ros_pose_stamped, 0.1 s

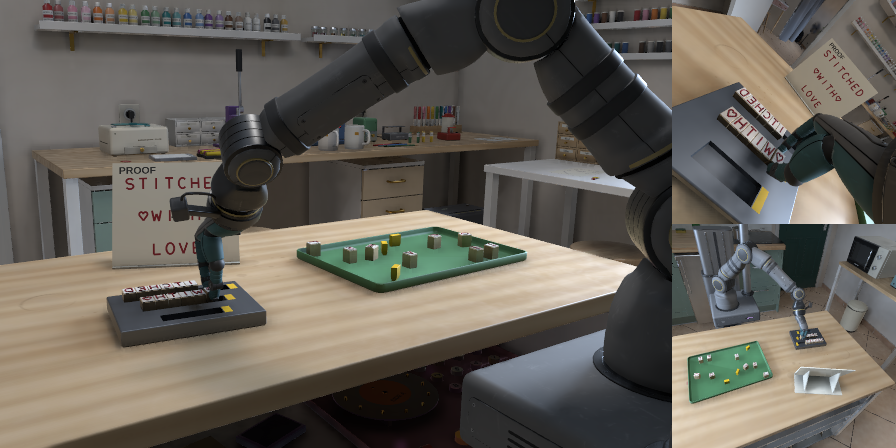R 483 332 35, 0 5 -100, 99 -12 -1, 8, tips 13 25 104, 13 53 105, 6 38 52. Base. Camera -278 638 307, 82 -53 -22, -54 -84 1
pose: {position: {x: 0.4834, y: 0.3323, z: 0.0348}, orientation: {x: -0.749, y: -0.663, z: -0.013, w: 0.019}}
gripper: {position: 0.0078}
thumb: {thumb_x: 0.0125, thumb_y: 0.0251, thumb_z: 0.1043}
index: {index_x: 0.0129, index_y: 0.0534, index_z: 0.1053}
middle: {middle_x: 0.0056, middle_y: 0.0376, middle_z: 0.0525}
base: {forward: 0.0000, left: 0.0000, turn_left: 0.000}

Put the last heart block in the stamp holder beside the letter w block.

pose: {position: {x: 0.4834, y: 0.3323, z: 0.0351}, orientation: {x: -0.749, y: -0.663, z: -0.013, w: 0.019}}
gripper: {position: 0.0089}
thumb: {thumb_x: 0.0126, thumb_y: 0.0245, thumb_z: 0.1043}
index: {index_x: 0.0127, index_y: 0.0540, index_z: 0.1053}
middle: {middle_x: 0.0055, middle_y: 0.0371, middle_z: 0.0531}
base: {forward: 0.0000, left: 0.0002, turn_left: 0.000}
